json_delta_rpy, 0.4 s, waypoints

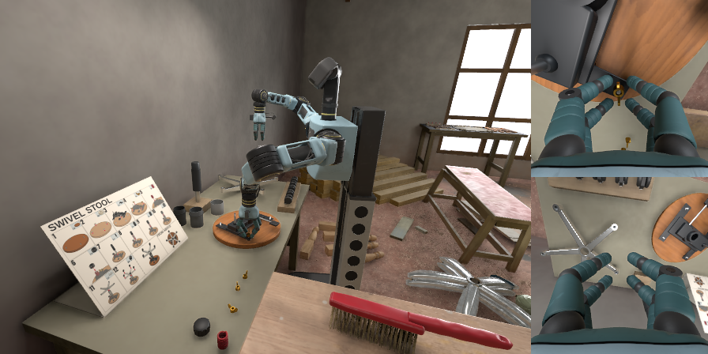R 375 -289 390, 0 0 -100, 0 100 0, 20, tips 19 -18 131, 19 18 131, -19 18 131, -19 -18 131. L 369 166 62, 0 0 -100, -100 6 0, 17, tips 18 17 131, 19 -16 131, -19 -16 131, -19 16 131. Base. Camera 227 1143 670, 7 -94 -34, -100 -8 2

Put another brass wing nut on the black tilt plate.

{"right": {"position": {"x": 0.3, "y": -0.1, "z": -0.3}, "rotation": {"roll": -0.1, "pitch": 0.0, "yaw": 0.0}, "thumb": {"thumb_x": 0.0, "thumb_y": -0.2, "thumb_z": 0.1}, "index": {"index_x": 0.0, "index_y": -0.6, "index_z": -0.6}, "middle": {"middle_x": 0.0, "middle_y": -0.6, "middle_z": -0.6}, "ring": {"ring_x": 0.0, "ring_y": 0.6, "ring_z": -0.6}}, "left": {"position": {"x": -0.4, "y": 7.7, "z": 26.6}, "rotation": {"roll": 0.1, "pitch": 0.0, "yaw": 7.5}, "grip": 0.14, "thumb": {"thumb_x": 0.0, "thumb_y": -0.9, "thumb_z": 0.0}, "index": {"index_x": 0.0, "index_y": 0.4, "index_z": -0.1}, "middle": {"middle_x": 0.0, "middle_y": 0.2, "middle_z": 0.3}, "ring": {"ring_x": 0.0, "ring_y": 0.4, "ring_z": 0.2}}, "base": {"forward": 0.0, "left": 0.1, "turn_left": 0.0}}
